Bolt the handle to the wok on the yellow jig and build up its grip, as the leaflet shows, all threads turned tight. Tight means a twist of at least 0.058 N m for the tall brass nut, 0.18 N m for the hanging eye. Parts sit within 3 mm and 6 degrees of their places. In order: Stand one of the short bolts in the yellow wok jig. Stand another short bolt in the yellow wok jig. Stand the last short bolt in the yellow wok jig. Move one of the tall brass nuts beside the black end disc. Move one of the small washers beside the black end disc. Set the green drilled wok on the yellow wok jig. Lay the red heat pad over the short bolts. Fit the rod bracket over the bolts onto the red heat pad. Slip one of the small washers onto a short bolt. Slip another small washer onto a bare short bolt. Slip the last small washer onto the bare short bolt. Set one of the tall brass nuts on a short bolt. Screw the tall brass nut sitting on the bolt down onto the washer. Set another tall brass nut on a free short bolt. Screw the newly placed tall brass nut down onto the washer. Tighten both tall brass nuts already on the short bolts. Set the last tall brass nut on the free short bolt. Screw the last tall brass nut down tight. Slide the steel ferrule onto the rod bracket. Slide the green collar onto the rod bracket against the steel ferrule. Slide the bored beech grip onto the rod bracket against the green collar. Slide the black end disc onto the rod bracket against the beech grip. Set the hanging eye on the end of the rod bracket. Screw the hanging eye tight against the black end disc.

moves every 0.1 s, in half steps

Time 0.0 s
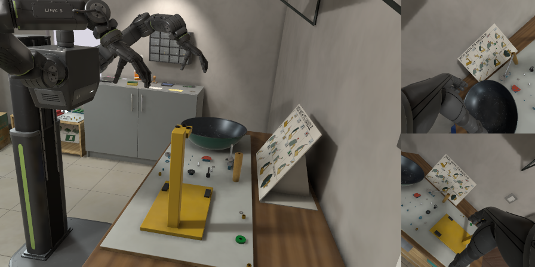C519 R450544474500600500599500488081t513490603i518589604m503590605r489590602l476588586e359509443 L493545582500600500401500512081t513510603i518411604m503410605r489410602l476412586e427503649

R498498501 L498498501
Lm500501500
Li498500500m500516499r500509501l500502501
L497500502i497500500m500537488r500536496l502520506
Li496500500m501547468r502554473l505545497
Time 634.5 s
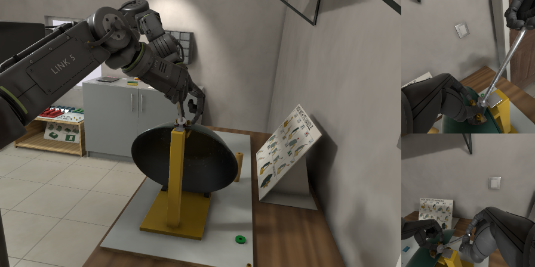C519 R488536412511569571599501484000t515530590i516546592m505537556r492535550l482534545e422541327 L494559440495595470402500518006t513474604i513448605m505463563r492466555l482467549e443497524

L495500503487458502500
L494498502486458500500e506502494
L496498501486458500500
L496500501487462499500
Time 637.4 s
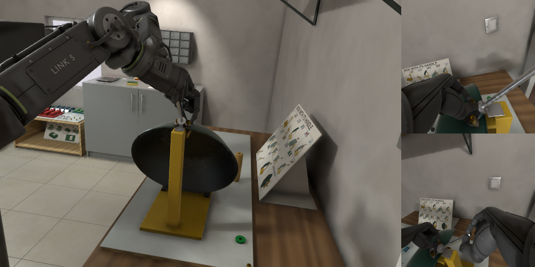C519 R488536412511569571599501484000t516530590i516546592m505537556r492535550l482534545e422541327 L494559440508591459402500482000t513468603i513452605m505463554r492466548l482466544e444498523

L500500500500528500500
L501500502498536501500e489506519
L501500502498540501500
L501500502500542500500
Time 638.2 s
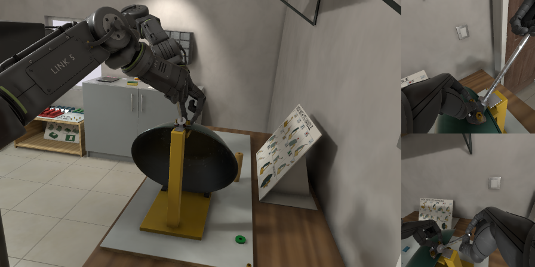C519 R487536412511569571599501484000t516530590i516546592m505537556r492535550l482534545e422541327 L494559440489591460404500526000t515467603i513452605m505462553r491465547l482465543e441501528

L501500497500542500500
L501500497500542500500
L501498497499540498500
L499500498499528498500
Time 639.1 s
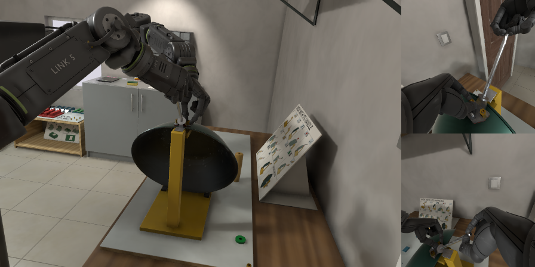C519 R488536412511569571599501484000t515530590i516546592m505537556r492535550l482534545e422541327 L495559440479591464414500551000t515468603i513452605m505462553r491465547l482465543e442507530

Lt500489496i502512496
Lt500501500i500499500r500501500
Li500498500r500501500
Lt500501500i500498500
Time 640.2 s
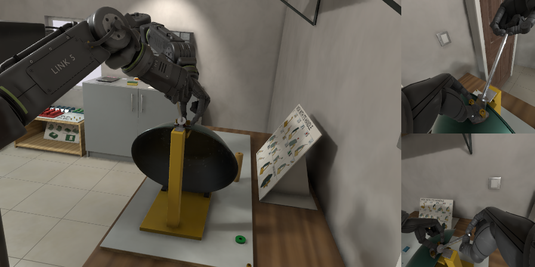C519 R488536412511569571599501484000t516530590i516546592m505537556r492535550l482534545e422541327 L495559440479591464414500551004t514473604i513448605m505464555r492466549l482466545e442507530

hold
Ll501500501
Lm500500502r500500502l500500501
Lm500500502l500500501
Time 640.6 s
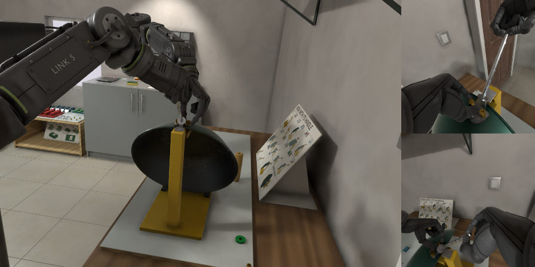C519 R488536412511569571599501484000t515530590i516546592m505537556r492535550l482534545e422541327 L495559440479591464414500551005t513473604i513448605m505464559r492467554l482467548e442507530

Ll500500501
Lm500500502l501500501
hold
L497498499501488502500t499500501m500499501l500500501
L496498501501466502500
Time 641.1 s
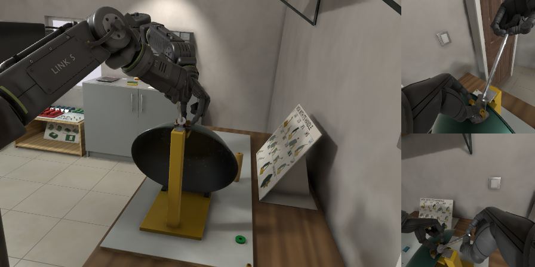C519 R488536412511570571599501484000t515530590i516546592m505537556r492535550l482534545e422541327 L495559440479591464414500550005t513474604i513448605m505464562r492467555l482467549e442507529

L496496501500458500500e492456488
L496496501499468498500t499501500
L497498499
hold
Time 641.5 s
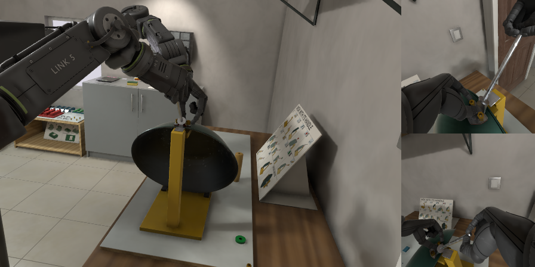C519 R488536412511569571599501484000t515530590i516546592m505537556r492535550l482534545e422541327 L495559440486591460406500533006t512474605i513448605m505463562r492467555l482467549e441501528

Lr500500501
Lm500500501
Lt500496500i500503500
Lt500493500i500505500
L497500499i500505500
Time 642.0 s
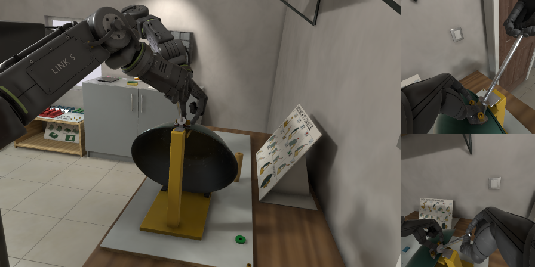C519 R488536412511570571599501484000t515530590i516546592m505537556r492535550l482534545e422541327 L495559440486591460405500533002t512471605i513450606m505463563r492467556l482467550e441501528

Li501506500
Lt501490496i501509496m500500499r500500499
Lt504474487i505525487m500500497r500500498l501500499
Lt506461475i508536474r500500497l501500498
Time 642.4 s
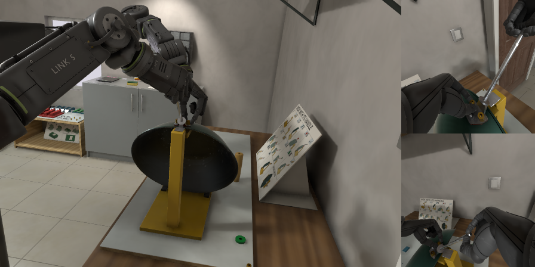C519 R488536412511570571599501484000t515530590i516546592m505537556r492535550l482534545e422541327 L495559440486591460405500533000t512469605i513452605m505463562r492467555l482467549e441501528

Lt507459472i509537472m500500497
Li509537472m500500497r500500497l501500498
Lt507460473l500500498
L497500499m500500497r500500498
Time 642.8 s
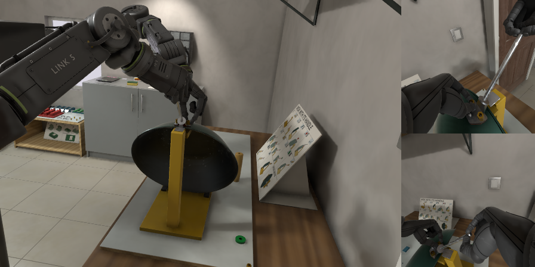C519 R488536412511570571599501484000t515530590i516546592m505537556r492535550l482534545e422541327 L495559440486591460405500533000t512468604i514452605m505463558r492467552l482467547e441501528

Li509538471r500500498l500500498
hold
Lm500500498r500500498l500499498
hold
hold
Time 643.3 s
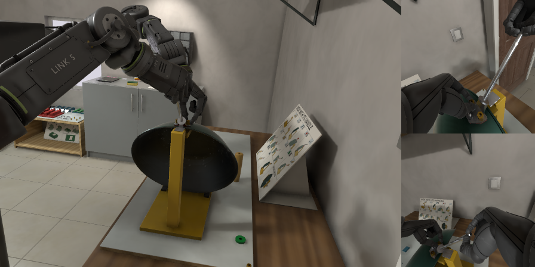C519 R488536412511570571599501484000t515530590i516546592m505537556r492535550l482534545e422541327 L495559440486591460405500533000t512467604i514452605m506463555r492467549l482466544e441501528

Lt508461474m500500498r500499499l500499499
hold
L497500499500502500500
L499500498500514500500
L500500500500526500500m500499499r500499499
L502500499500536500500
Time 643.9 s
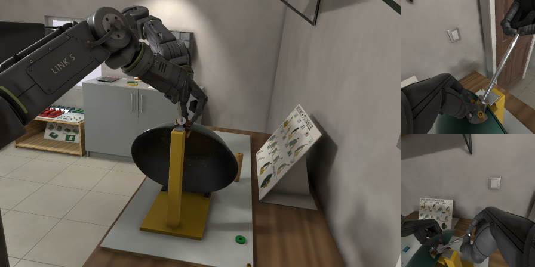C519 R488536412511570571599501484000t515530590i516546592m505537556r492535550l482534545e422541327 L495559440485591461407500536000t512467604i514452605m506463553r492466548l482465543e441502529

L501500497500540500500
L501500497500542500500
L501498497500542500500
L501498497500542500500r499499499
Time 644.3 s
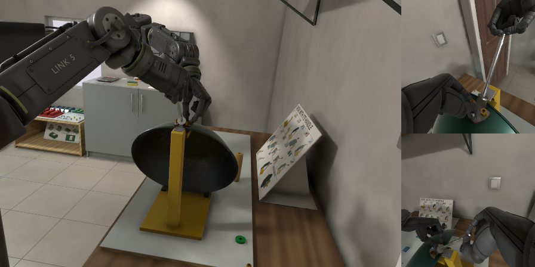C519 R488536412511570571599501484000t515530590i516546592m505537556r492535550l482534545e422541327 L495559440475591466419499559000t514468604i513452605m506462552r492465547l482465543e443508529

L499500496500542500500
L499500496499542498500
L497498495499542498500
Rt501503499i501496498 L497498495499542498500e521522474
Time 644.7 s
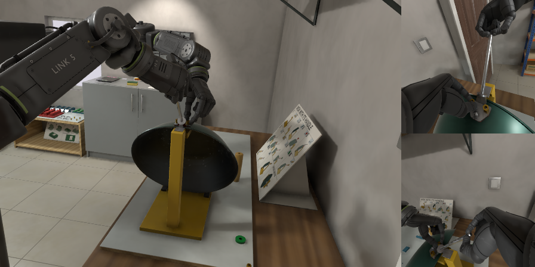C519 R488536412511570571599501484000t514530590i516546592m505537556r492535550l482534545e422541327 L495560440468591473436500577000t516468604i513452605m506462552r491464547l481465543e447514527

L497498495500540500500
L497498495500530500500t502461474
L495498496
hold
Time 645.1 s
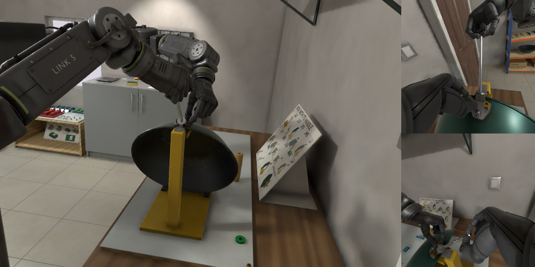C519 R488536412511570571599501484000t515529590i516545592m505537556r492535550l482534545e422541327 L495560440463591479451500587000t517468604i513452605m506462552r491464547l481465543e449517523

hold
hold
L496498498
Lt500461474
hold
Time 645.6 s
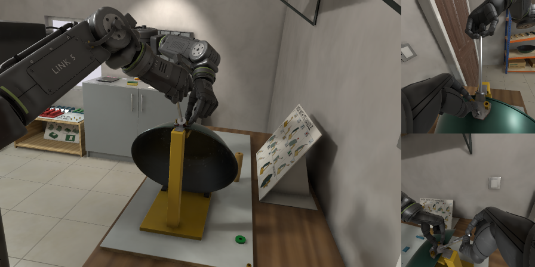C519 R488536412511570571599501484000t515529590i516546592m505537556r492535550l482534545e422541327 L495559440463591479452500588000t517468604i513453605m506462552r491464547l481465543e449517523

hold
Lt499474487i505526486
Lt500495499i501505499
Lt501501500i500499500
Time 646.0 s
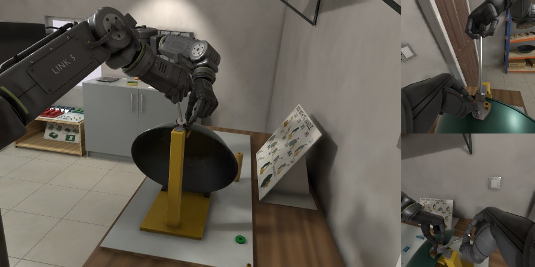C519 R488536412511569571599501484000t515529590i516546592m505537556r492535550l482534545e422541327 L495559440463591479452500588000t516470605i513452605m506462552r491464547l481465543e449517523

Lt501501500i500498500
Lt501501499i500498499
Lt500501499i500498499
Lt500502499i500498500
R497498499
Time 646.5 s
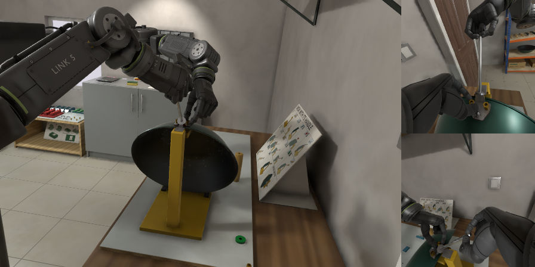C519 R488536412511569571599501484000t515529590i516546592m505537556r492535550l482534545e422541327 L495559439463591480452500588004t517472604i513449604m506462552r491464547l481465543e449517523

Lt499502500i499500500m500500501r500501501l500500501
Lt498502500i500501500m500503503l500500502
Lt497501500i500500501m500501505r500500504l500501503
Lr500501504
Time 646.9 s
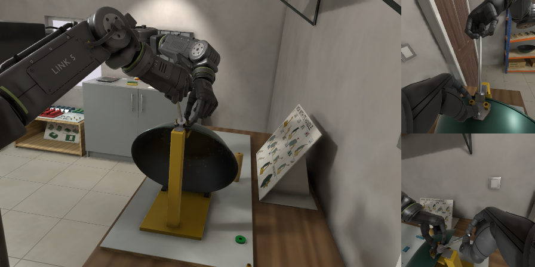C519 R488536412511569571599501484000t515529590i516546592m505537556r492535550l482534545e422541327 L495559439463591480452500588005t515474604i513448605m506464555r491465548l481465545e449517523

Lt498500501m500500503
Lm500500502r500500502l500500501
Lt499501501m500500502r500500502l501500501
hold
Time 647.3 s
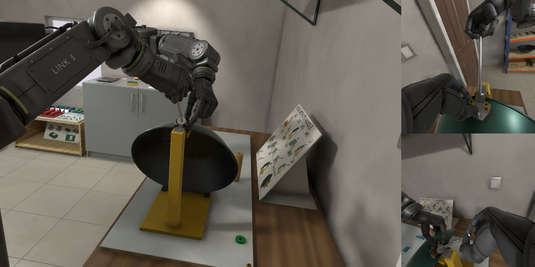C519 R488536412511569571599501484000t515529590i516546592m505537556r492535550l482534545e422541327 L495559439463591480452500588005t514473605i513448606m506464558r491466551l481466547e449517523

Li500500499m500500502
Lr500500501l500501501
hold
Lt499502500
L497500502500498500500
L495498503500468500500
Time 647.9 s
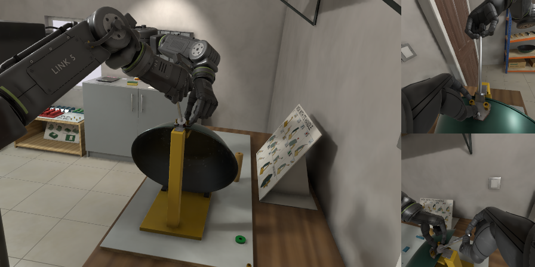C519 R488536412511569571599501484000t515529590i516546592m505537556r492535550l482534545e422541327 L495559439463591479451500587005t514473604i513448605m506464560r491466553l481467548e449517523

L492498506500434500500
L491496504500432500500
L489496502497456499500t499503500
hold
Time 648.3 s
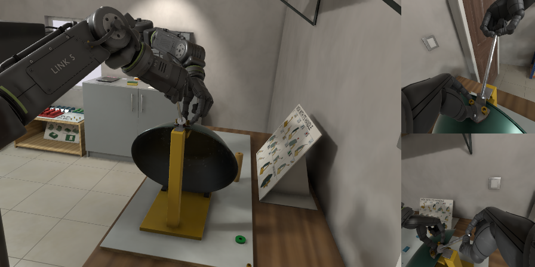C519 R488536412511569571599501484000t515530590i516546592m505537556r492535550l482534545e422541327 L495559440472591469425500567004t513472604i513448605m506463560r491466553l481467548e445511528

hold
L497498499t500504501
hold
Lt500499501i500502501m499500502r500500502l501500502
L497500499t500497501i500503501
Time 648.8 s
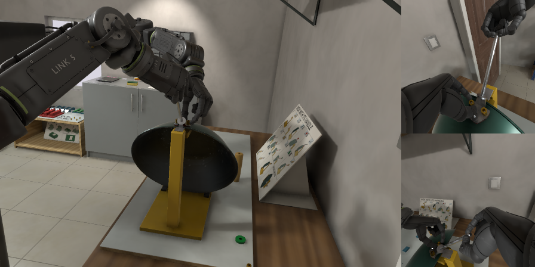C519 R488536412511569571599501484000t515529590i516546592m505537556r492535550l482534545e422541327 L495559440472591468425500566004t512473604i513448605m506464561r491466554l482467548e444511529

Lt500496500i500504500
Lt500495500i500507500m500500501
Lt500495500i500502500
Lt500495498i501507497
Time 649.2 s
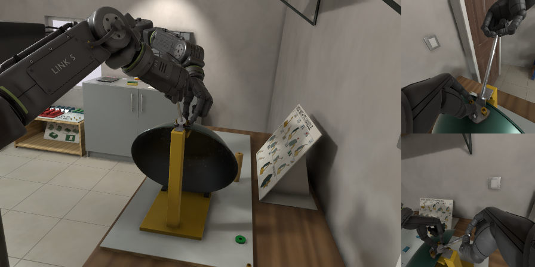C519 R488536412511569571599501484000t515530590i516546592m505537556r492535550l482534545e422541327 L495559440472591468425500566000t512470605i513450607m505464562r491466555l482467550e444511529

Lt503478490i505524488m500500498r500500498l500500499
Lt505465479i508536475m500500497l500500498
Lt507461473i510539470r500500497
Lt507460473i510539470m500500497l501500498
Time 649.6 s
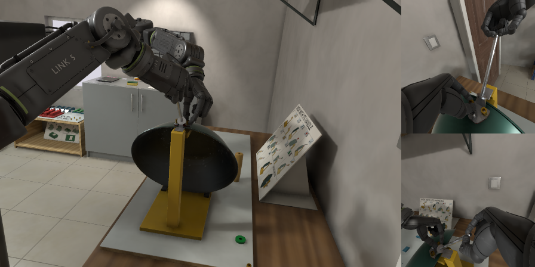C519 R488536412511569571599501484000t515529590i516546592m505537556r492535550l482534545e422541327 L495559440472591468425500566000t513468604i513452606m505463560r491466553l482467548e444511529

L496500501r500500498l501500498
Lm500500497r500500498
Lr500500498l500500498
hold
Lt507462474m500500497r500500498l500500498
hold
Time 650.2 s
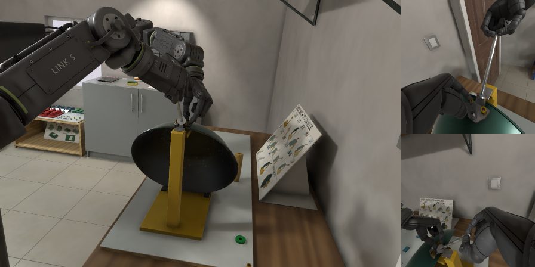C519 R488536412511569571599501484000t515530590i516546592m505537556r492535550l482534545e422541327 L494559440472591468425500566000t513467604i513451606m505463556r492466550l482467545e444511529

hold
Lm500499498r500499498l500499499
L497498499500504500500
L499498498500516500500e509506489
L499498498500528500500
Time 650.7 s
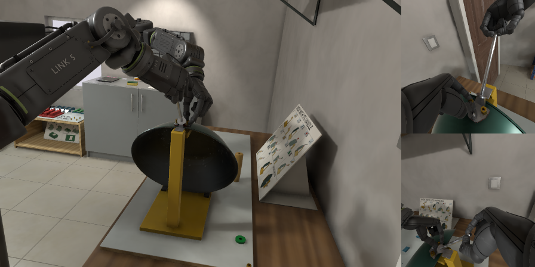C519 R488536412511569571599501484000t515530590i516546592m505537556r492535550l482534545e422541327 L494559440471591469427500568000t513467604i513451606m505462553r492465548l482466544e445512529

L501498497500536500500
L499498496500538500500r500499499l500499499
L499498496500540500500
L498498497500540500500
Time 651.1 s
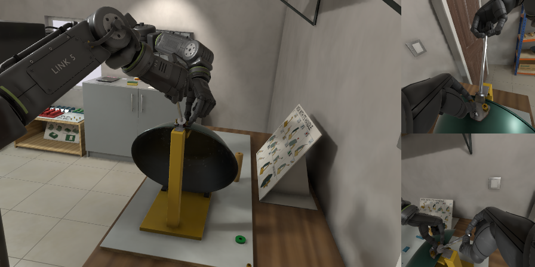C519 R488536412511570571599501484000t515529590i516546592m505537556r492535550l482534545e422541327 L495559440466591476443500582000t514467604i513452605m505462553r492465547l482465543e448515525

L498498497500540500500
L498498497500534500500
L496498498500522500500
hold
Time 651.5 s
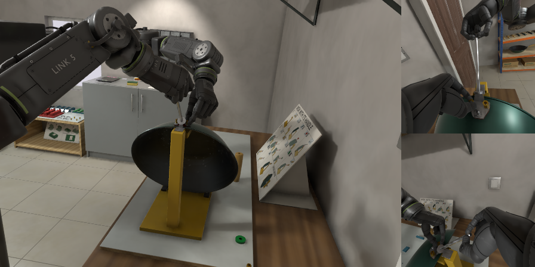C519 R488536412511569571599501484000t515529590i516546592m505537556r492535550l482534545e422541327 L495559440462591482459500591000t515467604i513452605m505462553r492464547l481465543e451518521

Lt504462475i510540470r500499500
hold
hold
Lt502475487i506528485
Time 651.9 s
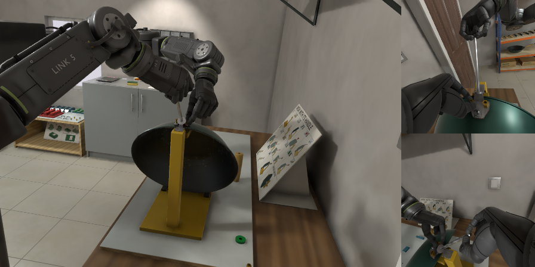C519 R488536412511569571599501484000t515529590i516546592m505537556r492535550l482534545e422541327 L495559440461591483461501592000t514467604i513452605m505462553r492464547l481465543e451519521

Lt501495499i501505499
Lt501501500i500499500
Lt501501500i500498500r500501500
Lt501501499i500498499
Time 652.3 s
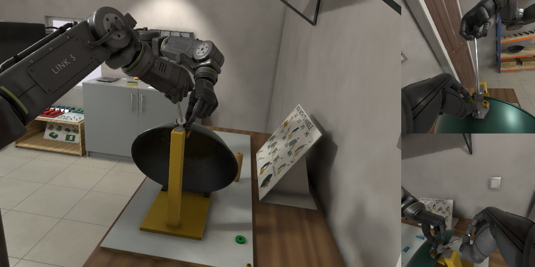C519 R488536412511569571599501484000t515529590i516546592m505537556r492535550l482534545e422541327 L495559439461591483461500592001t514469605i513450606m505462553r492464547l481465543e451518521

Lt501502499i500498499
Lt500503500i499497500
hold
Lt499502500i499500500m500501503r500501503l500501503
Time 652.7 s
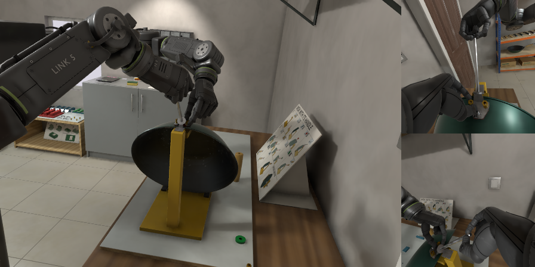C519 R488536412511569571599501484000t515529590i516546592m505537556r492535550l482534545e422541327 L495559439461591483461500592005t514472604i513446606m505462553r492465547l481465543e451518521

Li500501500m500502503
Lt499502500r500501503
Lm500500502
Lt499502501r500500501
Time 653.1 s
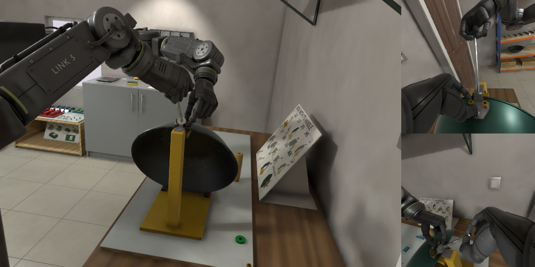C519 R488536412511569571599501484000t515529590i516546592m505537556r492535550l482534545e422541327 L495559439461591483461500592005t514473604i513447606m505464556r492466550l481466546e451518520

hold
Lt499502501m500499501
hold
Lm500500501
Lt499503501
Lt499503500
hold
L497500499500498500500
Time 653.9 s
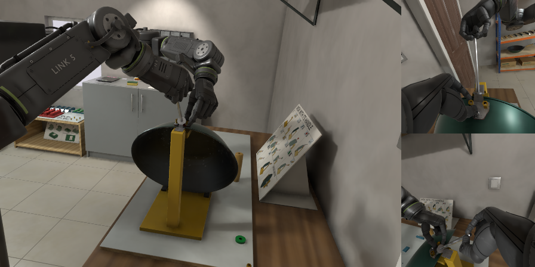C519 R488536412511569571599501484000t515529590i516546592m505537556r492535550l482534545e422541327 L495559439461591483461500592005t514473604i513447606m505463558r492466551l481466546e451518520

L498500501500474500500
L499498506500444500500t499503501e474470537
L496498508500420500500
L493498507500408500500
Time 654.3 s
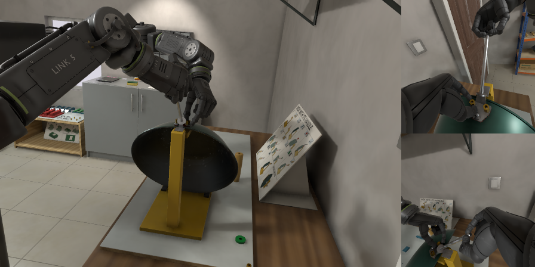C519 R488536412511569571599501484000t515529590i516546592m505537556r492535550l482534545e422541327 L495559440468591473434499575005t513473604i513447606m505464558r492466551l481466546e447514525

L492498506500406500500
L488498503500406500500e471428510
L487500502499406498500t500504500e482442495
L488498501499406498500
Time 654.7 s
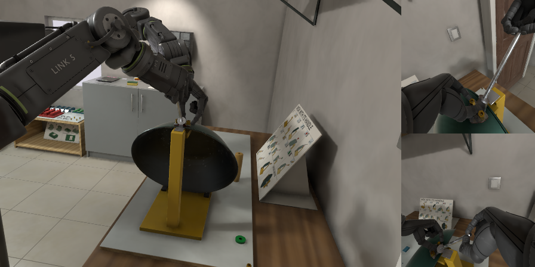C519 R488536412511569571599501484000t515529590i516546592m505537556r492535550l482534545e422541327 L494559440486591461405498530006t513474604i513447606m505464558r492466551l481466546e442503529

L494498499498428497500
L499496498498458497500t500502500
Lt500501500
L497498499t501500500
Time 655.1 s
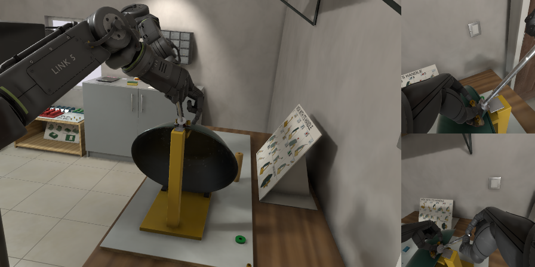C519 R488536412511569571599501484000t515529590i516546592m505537556r492535550l482534545e423541327 L495559440498591458400500505008t513476604i513447606m505464558r492466551l481466546e442500527

Lt501498501
hold
Lt500498501i501505500m500500505r500501505l501501504
L497500499t499495500i501506500
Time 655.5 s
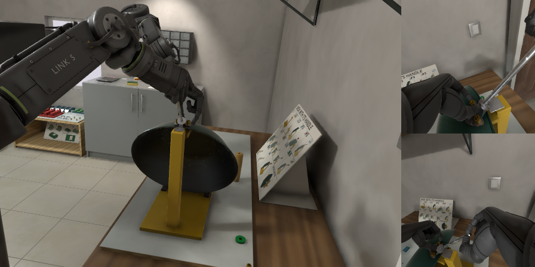C519 R488536412511569571599501484000t515529590i516546592m505537556r492535550l482534545e422541327 L495559440498591458400500505004t513474605i513449606m505464560r492466553l482467548e442500527

Lt499494500i501506500
Lt499494500i500505500
Lt500495498i501506498
Lt502479491i504523489m500500498r500499498l500500499
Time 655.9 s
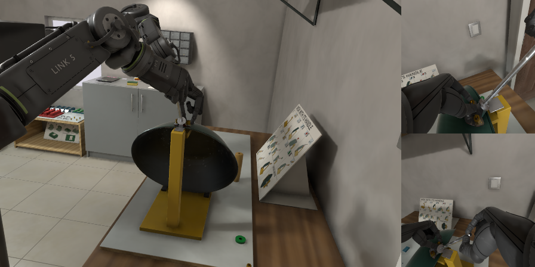C519 R488536412511569571599501484000t515529590i516546592m505537556r492535550l482534545e422541327 L495559440498591458400500505000t513470605i513452606m505464562r492467556l482467550e442500527

Lt505466480i508535477m500500497r500500497l500500498
Lt505466480
L496500501t503473487i505527485m500500497r500500498l501500498
Lt502481492i504520490m500500497r500500498l501499498
Lr500500498
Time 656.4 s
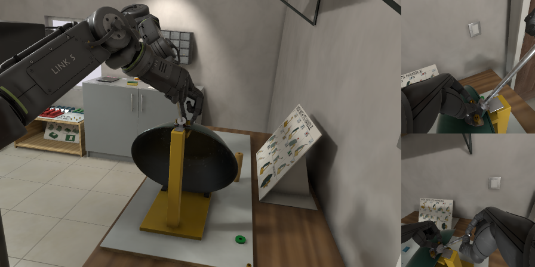C519 R488536412511569571599501484000t515529590i516546592m505537556r492535550l482534545e422541327 L495559440498591458400500505000t513469604i513453606m505463558r492466552l483466546e442500527

Lt502479491i504522489m500500497r500500498l500500498
Lt503475488i506527486r500500498l500500498
Lt502479490i505523488m500500497r500500498
Lt503475488i506527485r500500498l500500498
L498500501i506528485m500500498
Li506527486m500499498r500499498l500499499
Lt504471485i507530482
L497500499500504500500t504467481i508533478
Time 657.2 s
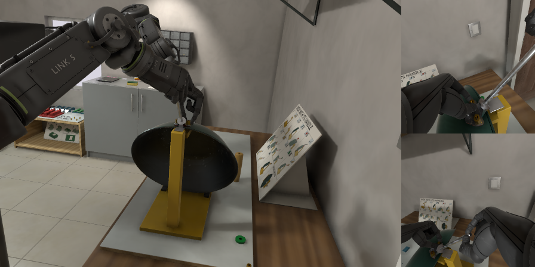C519 R488536412511569571599501484000t515529590i516546592m505537556r492535550l482534545e422541327 L495559440498591458400500505000t513469604i513453606m505463553r492466548l482466543e442500527

L497500499500518500500t505464478i509536474r499499499
L500500500500530500500t506461474i510538470
L500500500500538500500r499499500
L500500500500540500500r500499500e499502503
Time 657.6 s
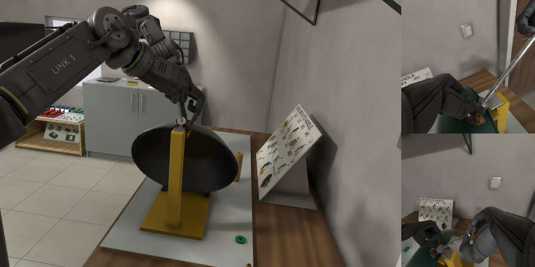C519 R488536412511569571599501484000t515529590i516546592m505537556r492535550l482534545e422541327 L495560440493591459401500516000t514468604i513453605m505462553r491465547l482465543e441501528

L502500499500542500500t504462475
L501498497500542500500t502467480i508536476r500499499l500500499
L501498497500542500500t500474486i506530483m500499499
L501498497499542498500t497481492i504522490l500499499
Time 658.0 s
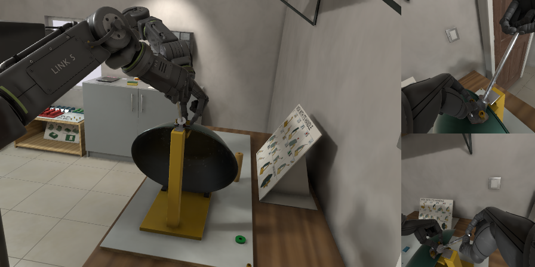C519 R488536412511569571599501484000t515529590i516546592m505537556r492535550l482534545e422541327 L495560440482591462409499542000t516469604i513453605m506462552r492464547l482465542e442503529

L501500497499542498500i504523489m500500499
L498500497499542498500m500501500
L498500497500542500500t497474487i505526486
L496498498500538500500t498469484i506530483m500500501l500501501
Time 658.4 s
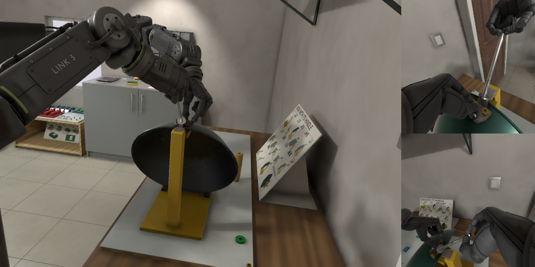C519 R488536412511570571599501484000t515529590i516545592m505537556r492535550l482534545e422541327 L495560440474591467422500562000t515470604i514454605m506462552r492464546l482464542e444510529

Rt500503499i500496497 L495500496500526500500t501467481i507532479
Lt508475483i508532476
Rt500503500i500498499r500500499 Lt509486490i505518483
Lt505494498i499501500
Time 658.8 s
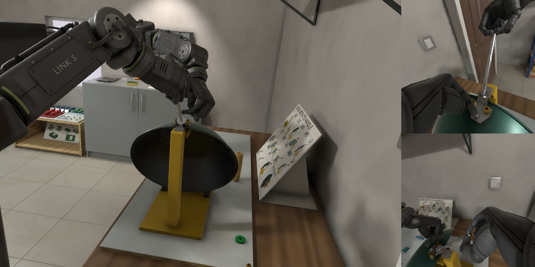C519 R488536412511570571599501484000t515531589i516544591m506538556r492535550l481534545e422541327 L495560440470591470429500571000t514440588i521487582m504461552r491463547l481465543e445512528

Rt500500501i500499501m499499506r500499506l501499505 Lt499527517i493468523m501503510r500503509l501502507
Rt499503501i500498500 Lt498527518i493471522
Rt499500500i500499499 Lt499523514
Rt500502499i501497498m500500499r500500499l500500499 Lt503515507i497483510
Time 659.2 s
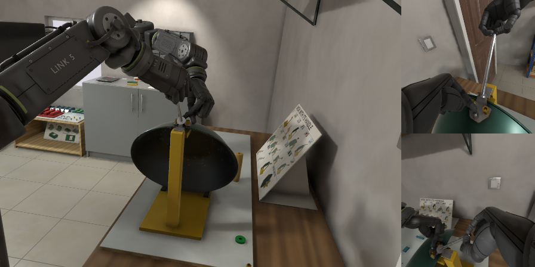C519 R488536411511570571599501484000t515531590i516544592m505536561r492534555l482533549e422541327 L495560440470591470429500571000t509448597i518477596m505464557r492467554l482467549e445512528

Lt503515506i497481509m500499503r500499499l500500499
Rm500500497 Li498481508m500499504r500500499l501500499
R497498499m500500497r500500498l500500498 Lt502515505m500499504l501500500
Rr500500498 Li499483507m500499504r500500501
